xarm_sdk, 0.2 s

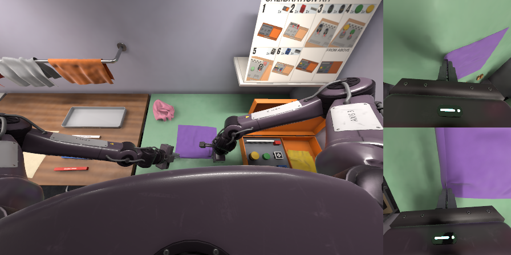R 298 -145 17, 1 10 -100, 99 -11 0, 2. L 317 55 28, 21 -52 -83, 84 -34 43, 2. Base. Head -6 62. Camera 119 -6 712, 47 -5 -88, -10 -99 0
right.set_servo_cartesian([298.0, -145.4, 16.8, -179.8, -5.5, 83.7])
right.set_gripper_position(17)
left.set_servo_cartesian([316.8, 54.7, 28.1, 152.6, 21.3, 57.5])
left.set_gripper_position(14)
base.move(0.0, 0.0, 0.0)
head.move(-5.8, 61.8)

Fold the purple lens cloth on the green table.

right.set_servo_cartesian([298.5, -145.3, 16.6, -179.8, -5.5, 83.9])
right.set_gripper_position(187)
left.set_servo_cartesian([316.6, 54.8, 28.2, 152.5, 21.2, 57.4])
left.set_gripper_position(106)
base.move(-0.1, 0.0, 0.0)
